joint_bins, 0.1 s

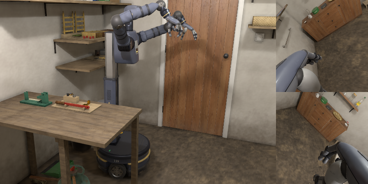R joints 1 123 26 97 115 -74 21, 468 -392 1349, 0 0 -100, 100 0 0, 37, tips 15 21 124, 24 72 126, 6 72 125, -10 40 66, -21 39 59. L joints 109 26 -74 93 74 -98 64, 561 69 1280, 0 0 -100, -100 0 0, 96, tips 15 12 123, 21 -106 124, 4 -106 125, -13 -107 122, -28 -104 102. Torso joints 746. Base. Camera 588 -2311 1522, -18 94 -30, 98 20 2

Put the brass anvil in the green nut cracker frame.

128 128 128 128 128 128 128 97 128 128 128 128 128 128 128 128 128 128 128 128 128 128 128 128 128 128 128 128 128 128 255 128 128 128 128 128 128 128 128 128 128 128 128 128 128 128 128 128 128 124
